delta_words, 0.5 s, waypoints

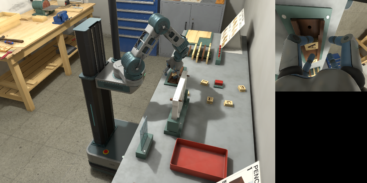R 223 905 1445, -15 91 39, -45 -42 79, 70, tips 0 -45 157, 44 0 157, 0 44 158, -45 0 157. Base. Camera 1758, -2 60 80, 100 3 0

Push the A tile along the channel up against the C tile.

R right 26 away 74 tipaway 0 open 1t500500500i499500500m500500500r500500500 B500500500
